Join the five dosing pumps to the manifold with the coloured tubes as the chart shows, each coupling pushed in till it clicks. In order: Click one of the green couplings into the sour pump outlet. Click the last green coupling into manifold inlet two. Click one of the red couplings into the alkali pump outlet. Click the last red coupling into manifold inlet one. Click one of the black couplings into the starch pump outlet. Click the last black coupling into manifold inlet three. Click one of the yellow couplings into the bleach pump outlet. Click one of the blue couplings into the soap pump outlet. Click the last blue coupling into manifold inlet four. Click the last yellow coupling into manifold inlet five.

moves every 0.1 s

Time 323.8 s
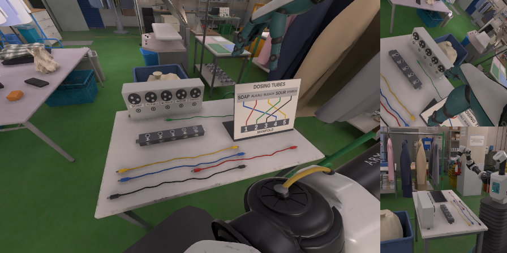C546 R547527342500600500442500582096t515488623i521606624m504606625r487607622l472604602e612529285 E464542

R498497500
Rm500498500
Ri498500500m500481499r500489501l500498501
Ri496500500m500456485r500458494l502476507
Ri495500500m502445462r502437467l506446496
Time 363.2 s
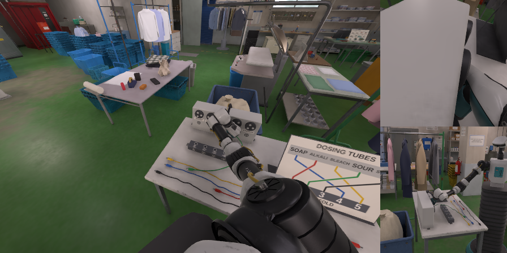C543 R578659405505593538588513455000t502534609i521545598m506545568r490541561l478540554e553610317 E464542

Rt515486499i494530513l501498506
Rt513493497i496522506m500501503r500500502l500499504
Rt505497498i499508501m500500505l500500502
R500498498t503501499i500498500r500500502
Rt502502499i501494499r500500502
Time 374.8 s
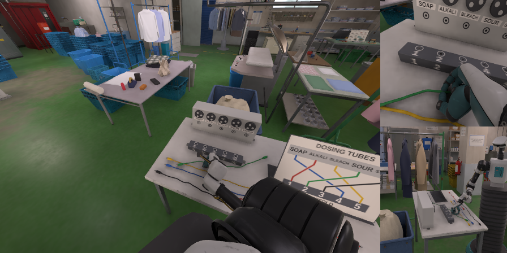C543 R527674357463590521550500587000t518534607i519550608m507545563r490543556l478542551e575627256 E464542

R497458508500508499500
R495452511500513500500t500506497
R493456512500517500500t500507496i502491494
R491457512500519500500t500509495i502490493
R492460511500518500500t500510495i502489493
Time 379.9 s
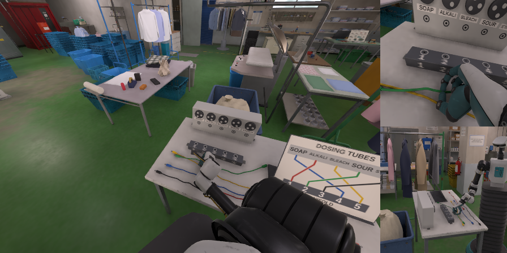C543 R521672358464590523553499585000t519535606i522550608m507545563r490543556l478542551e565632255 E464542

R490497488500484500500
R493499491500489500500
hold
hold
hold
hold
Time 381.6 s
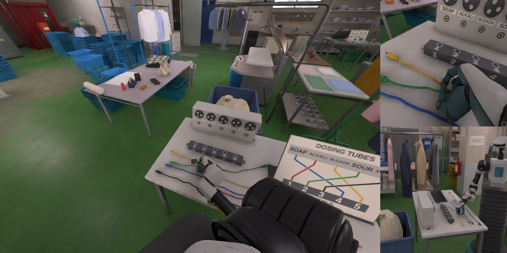C543 R517672349460590515534499594000t518534606i521550608m507545564r490542557l478541552e569629249 E464542

Rt499492500i498517500m499501507r500498508l501498507
Rt499493500i497516500m499500506
Ri498508500m500499504r500500504
Rt500499500r500500502l500500502
Ri500499500m500500501
hold
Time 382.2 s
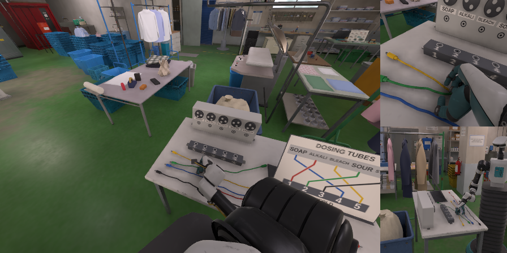C543 R517672349460590515534499594014t517526607i517567608m506544574r490540566l479539560e569629249 E464542

hold
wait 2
R499494500
R499486500
R499476500
R499467500
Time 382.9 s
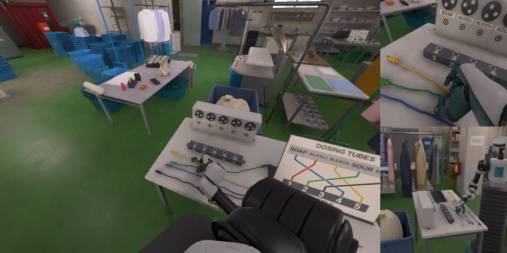C543 R517667349460590515534499594014t517526607i518567608m506544574r490540566l479539560e571629250 E464542

R499471499
R498485500
R498496500
hold
hold
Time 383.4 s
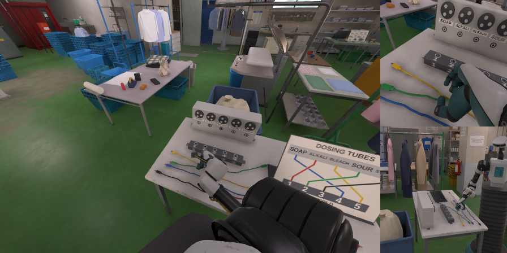C543 R517660349460590515534499594014t517526607i518567608m506544574r490540566l479539560e573628252 E464542

B503502497
B510508488
B520517476
B530525465
B538531455
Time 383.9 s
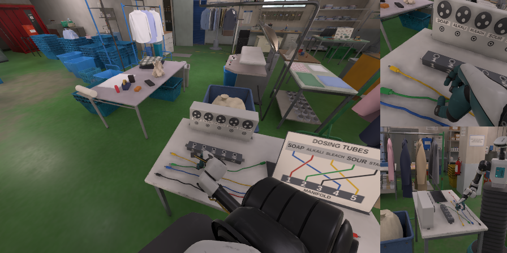C543 R515660349459590515534499594014t517526607i518567608m506544574r490540566l479539560e569629252 E464542

B544535448
B547537445
B547537446
B544535449
B538530455
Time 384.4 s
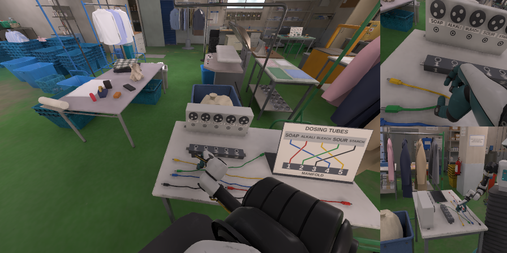C543 R517660349460590515534499594014t517526607i518567608m506544574r490540566l479539560e575628252 E464542

B531524463
B521517475
B510509488
R502498498500500500500
R503498498
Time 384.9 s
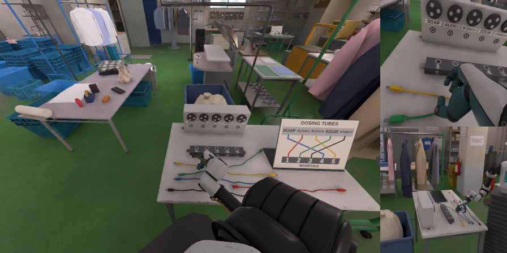C543 R518660348460590515534500594014t517526607i518567608m506544574r490540566l479539560e576627252 E464542

hold
hold
hold
hold
hold
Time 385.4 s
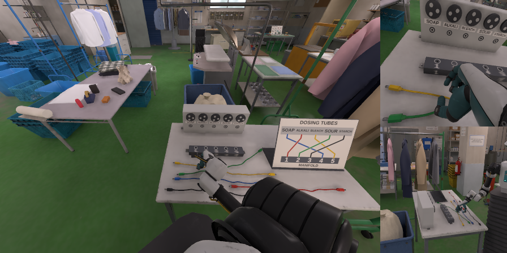C543 R517660349460590515534499594014t517526607i518567608m506544574r490540566l479539560e573628252 E464542

hold
R509500505498507499500
R520501511496514497500
R528501516494520496500
R533501518493523496500
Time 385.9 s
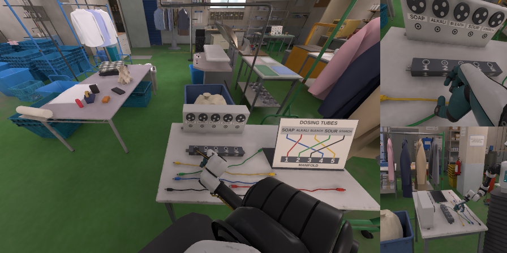C543 R525661353465592517550503587014t517526607i518567608m506544574r490540566l479539560e576627258 E464542

R536502519494525496500
R536501518495526496500
R537501517495526495500
R537500517496526495500
R537500516497526496500
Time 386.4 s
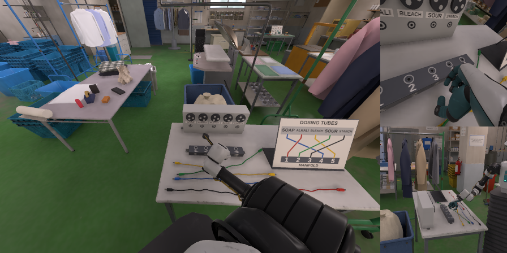C543 R545662362480596520584506555014t517526607i518567608m506544574r490540566l479539560e580623273 E464542

R538499515497527496500
R538498515498526496500
R538498514499526495500
R538498513500526495500
R538498512501526496500
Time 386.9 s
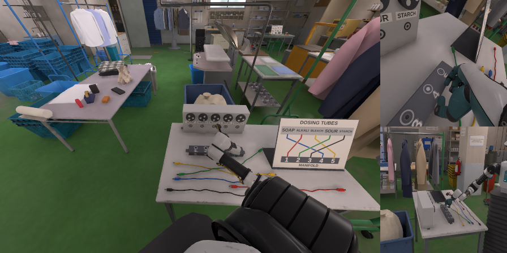C543 R567662369497597523600500509014t517526607i518567608m506544574r490540566l479539560e582618285 E464542

R538498511502526496500
R538498510503526496500
R539498509504526496500
R540498508505526496500
R539498506505525496500
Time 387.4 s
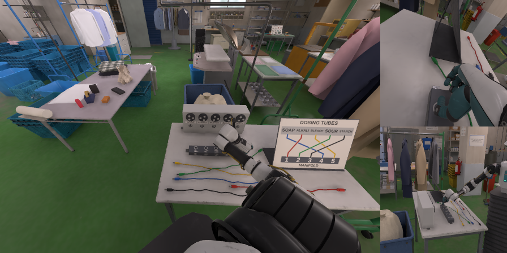C543 R589662375516595526592495461014t517526607i518567608m506544574r490540566l479539560e581613295 E464542

R539498506506525496500
R539498505507525497500
R538499504508525498500
R536502503509523498500
R531506501508519498500
